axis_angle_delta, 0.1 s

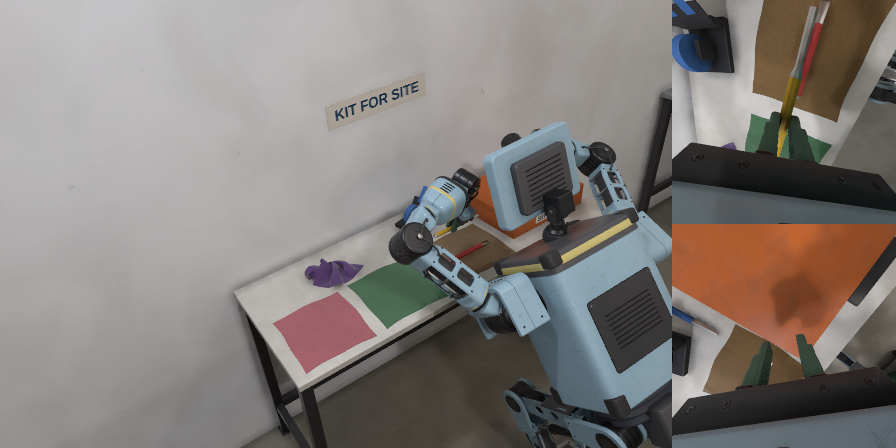R 507 -163 157, 11 -9 -99, -71 -70 -1, 34. L 477 129 167, 30 0 -95, -95 0 -30, 14. Base. Camera -642 1064 1213, 75 -35 -56, -49 -86 -13

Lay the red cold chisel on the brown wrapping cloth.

right position: 0.0 -0.1 0.0; rotation: 0.92 0.39 0.06 0.1
left position: 0.0 -0.1 0.0; gripper: 0.0
base: 0.4 -2.8 0.0
